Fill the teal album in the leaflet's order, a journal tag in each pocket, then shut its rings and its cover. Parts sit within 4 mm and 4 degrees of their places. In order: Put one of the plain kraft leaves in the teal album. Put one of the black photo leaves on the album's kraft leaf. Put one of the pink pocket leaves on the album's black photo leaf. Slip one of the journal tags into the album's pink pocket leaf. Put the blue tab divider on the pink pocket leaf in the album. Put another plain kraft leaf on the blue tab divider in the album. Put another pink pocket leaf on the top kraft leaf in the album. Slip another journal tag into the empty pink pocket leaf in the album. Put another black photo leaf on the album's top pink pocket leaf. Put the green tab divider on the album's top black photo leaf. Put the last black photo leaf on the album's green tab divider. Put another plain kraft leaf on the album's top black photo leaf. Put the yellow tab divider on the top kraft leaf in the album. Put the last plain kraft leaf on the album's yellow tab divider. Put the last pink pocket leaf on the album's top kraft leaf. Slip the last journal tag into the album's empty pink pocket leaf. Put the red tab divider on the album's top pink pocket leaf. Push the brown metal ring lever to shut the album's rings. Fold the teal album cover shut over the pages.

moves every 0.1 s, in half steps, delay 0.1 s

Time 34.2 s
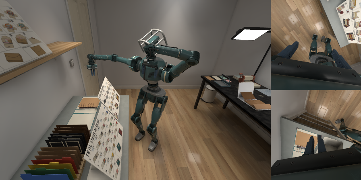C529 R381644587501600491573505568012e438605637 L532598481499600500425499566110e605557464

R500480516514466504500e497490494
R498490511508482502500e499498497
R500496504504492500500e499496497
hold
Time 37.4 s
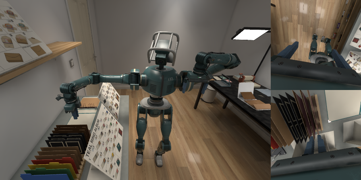C529 R410641401500600499496501600012e424604473 L596598416499600499400499502110e662557449

hold
hold
hold
E487500
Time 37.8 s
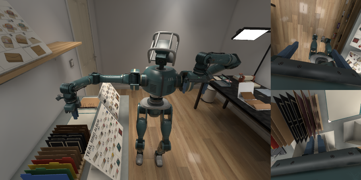C529 R410641401500600499495501600012e424604473 L596599416499600499400499502110e662557449

E461501
E427501
E396502
E375503
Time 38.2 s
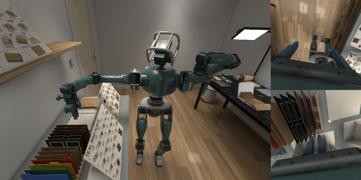C529 R410641401500600499495501600012e424604473 L596599416499600499400499502110e662557449

E368503
E375503
E398502
E433502
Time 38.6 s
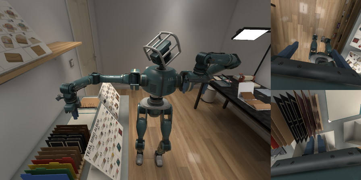C529 R410641401500600499495501600012e424604473 L596599416499600499400499502110e662557449

hold
hold
hold
hold
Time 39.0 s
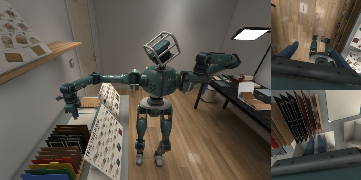C529 R410641401500600499495501600012e424604473 L596599416499600499400499502110e662557449

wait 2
R492508491
R482516477
R471528461
R460538449
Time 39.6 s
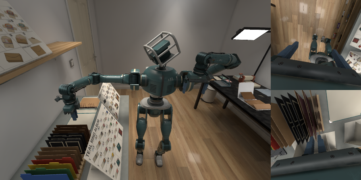C529 R408643397500600499495501600012e425602468 L596599416499600499400499502110e662557449

R458546444
R461548445
R471546459
R483544475
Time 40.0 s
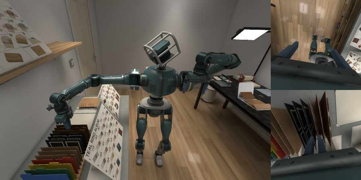C529 R399653386501600500495500600012e429601454 L596599415499600499400499502110e662557449

R493538489
R497532497
R499522497
R500514500
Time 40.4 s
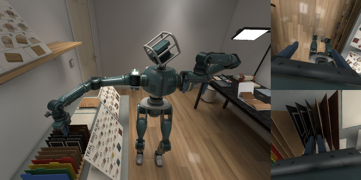C529 R398661384500600500495501600012e430604452 L596599416499600499400499502110e662557449

hold
R500502500
hold
hold
R500500500500500500488
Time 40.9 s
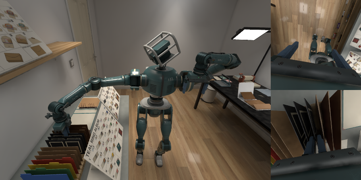C529 R398662383500600499495501600012e430604452 L596599416499600499400499502110e662557449

hold
hold
hold
hold
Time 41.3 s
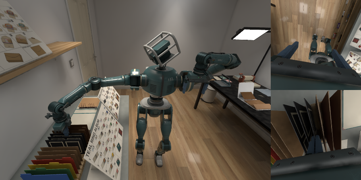C529 R398662383500600499495501600000e430604452 L596599416499600499400499502110e662557449

R500492500
R500484500
R500468500
R500452500
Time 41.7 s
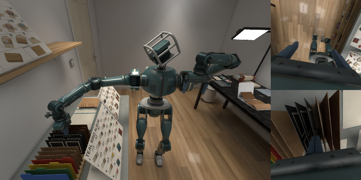C529 R398659383500600499495501600000e430603452 L596599416499600499400499502110e662557449

R502434501499500504500
R504420499498500512500
R508406501499500527500
R513398500499500540500e496464524
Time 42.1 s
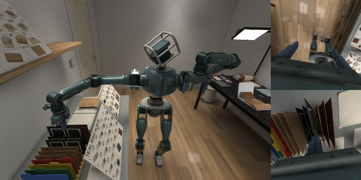C529 R399642383490599498495501600000e429597455 L596599416500600499400500502110e662557449

R515394501498500550500e499462523
R517392499498500558500
R517392499499502561500
R519390500499502561500
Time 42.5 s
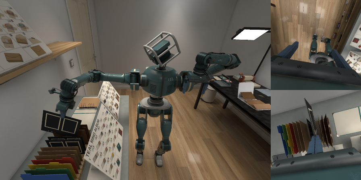C529 R402618384451587497495501600000e430590458 L596599416500600499400500502110e662557449

R519392500498500556500
R519400500498500552500
R515424501499500542500
R509450499499500527500
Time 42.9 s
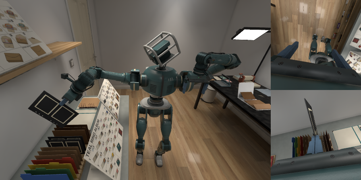C529 R406597384422562495495501600000e432584457 L596599416499600499400499502110e662557449

R503476499500500513500
hold
hold
hold
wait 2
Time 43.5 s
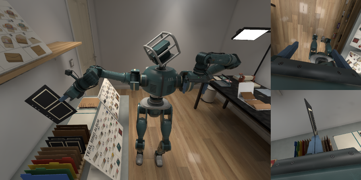C529 R407594384418558495495501600000e433583456 L596599416499600499400499502110e662557449

R499502502
hold
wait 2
B497500496
B488499483
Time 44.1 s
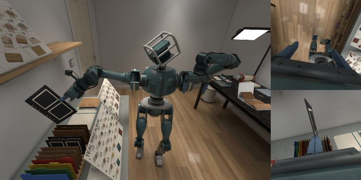C529 R406595385418558496495501600000e433583457 L596599415499600500400499502110e662557449

B475498466
B463498451
B455498440
B451499434
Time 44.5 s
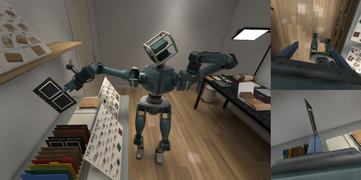C529 R392595420419558507509501600000e429583489 L585599426499600500401500516110e655557450

B452499434
B456499439
B464498450
B475498465
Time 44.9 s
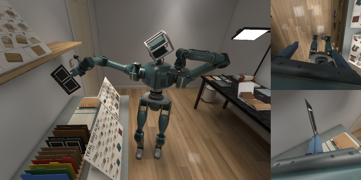C529 R383595471421558521527502596000e430583531 L572598442499600499406500533110e646557452

B488499483
B495498491
B492492484
B484484469
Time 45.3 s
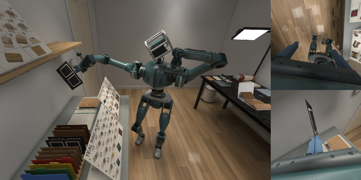C529 R381594483422557525531501595000e431583543 L569599444499600500407499538110e642557453

B475477455
B469472445
B466470438
B466470438
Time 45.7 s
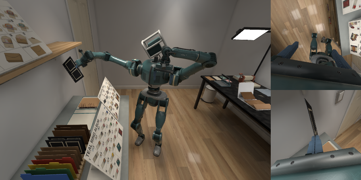C529 R369595529427558537546501589000e429583578 L549599461499600500414499552110e624557457

B467471441
B472475449
B479481460
B487488475
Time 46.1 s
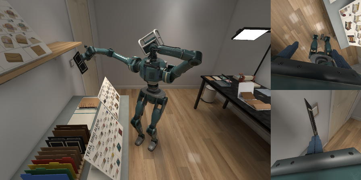C529 R366595575434558547559502581000e432583614 L533598480499600499424500564110e606557464

B494495489
hold
hold
hold
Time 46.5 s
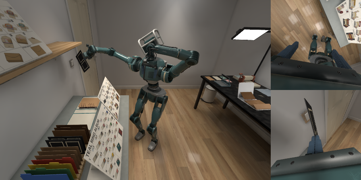C529 R367594579434558549560501580000e433583618 L532599481499600500425499566110e604557465

hold
hold
hold
hold
E508499
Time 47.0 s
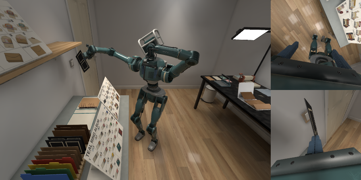C529 R367595579435558549561501580000e433583618 L532599482499600500425499566110e604557465

E530499
E563498
E596498
E621498
